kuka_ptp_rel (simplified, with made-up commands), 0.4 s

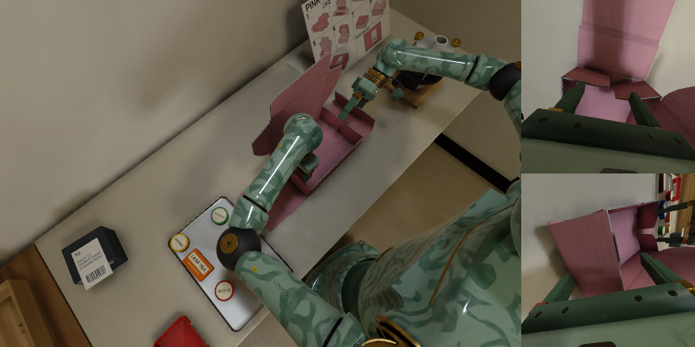R joints 77 55 -77 81 148 -83 31, 526 -235 87, -8 71 -70, -7 69 72, 110. L joints 81 15 -77 91 112 -121 30, 490 24 87, 1 -1 -100, 100 10 1, 79. Torso joints 264. Base. Camera 286 288 827, 32 -22 -92, -62 -79 -3

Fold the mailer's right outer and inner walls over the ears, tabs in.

R: PTP_REL {A1 -0.28, A2 -0.67, A3 1.32, A4 2.41, A5 1.18, A6 1.94, A7 1.18}
R: GRIP(87.0)
L: PTP_REL {A1 0.19, A2 0.03, A3 -0.14, A4 -0.12, A5 0.29, A6 -0.20, A7 -0.02}
L: GRIP(81.9)
